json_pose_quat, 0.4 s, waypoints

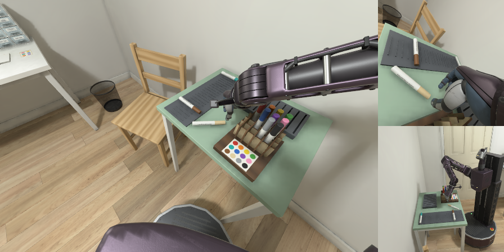R 466 -13 69, 1 -6 -100, 96 29 0, 15, tips 12 20 104, 13 59 105, 5 36 62, -8 34 55, -18 33 50. Base. Camera 123 20 410, 59 17 -79, 28 -96 0
{"arm": {"position": [0.466, -0.013, 0.069], "rotation": [0.022, 0.595, 0.803, -0.019], "gripper": 0.015, "thumb": [0.012, 0.020, 0.104], "index": [0.013, 0.059, 0.105], "middle": [0.005, 0.036, 0.062], "ring": [-0.008, 0.034, 0.055], "little": [-0.018, 0.033, 0.050]}, "base": [0.000, 0.000, 0.000]}

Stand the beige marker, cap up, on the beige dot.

{"arm": {"position": [0.472, -0.009, 0.014], "rotation": [-0.015, 0.585, 0.811, 0.012], "gripper": 0.014, "thumb": [0.012, 0.021, 0.104], "index": [0.012, 0.058, 0.105], "middle": [0.005, 0.036, 0.063]}}
